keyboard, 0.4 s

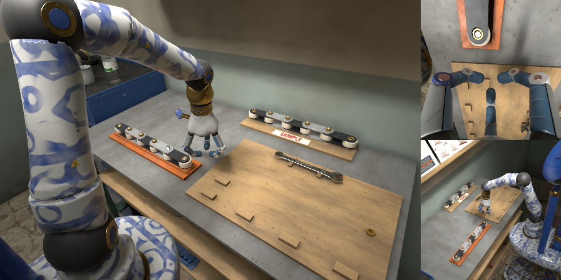R -46 457 576, 0 100 1, 91 0 41, 27, tips 0 -22 133, 18 11 133, -19 11 133. Base. Camera 542, -4 58 82, 100 7 0

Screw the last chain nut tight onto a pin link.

> d74 r1 s46 q16 x1
